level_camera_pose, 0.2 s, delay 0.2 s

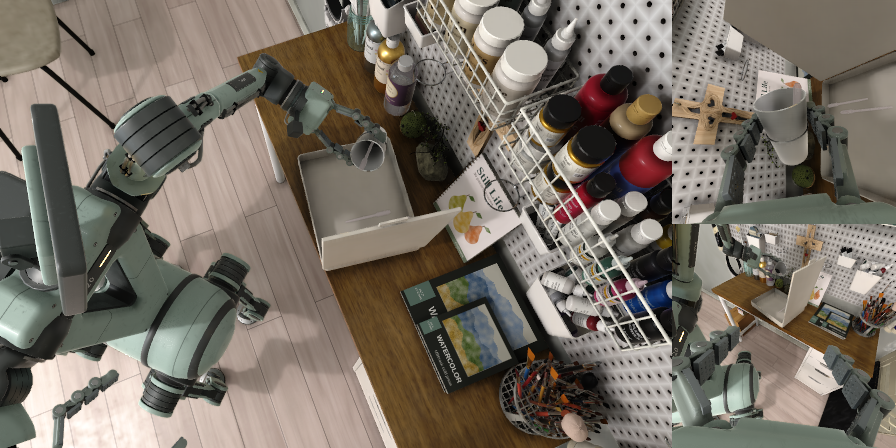R -248 670 -17, 52 50 69, 75 12 -65, 116. L 62 835 465, 82 40 -41, -56 73 -40, 63. Camera 1083, 0 94 34, 100 0 0
R438667246552550569575512435116 L516709366582540459444573460063

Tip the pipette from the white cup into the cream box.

L510720370576548457442581489057
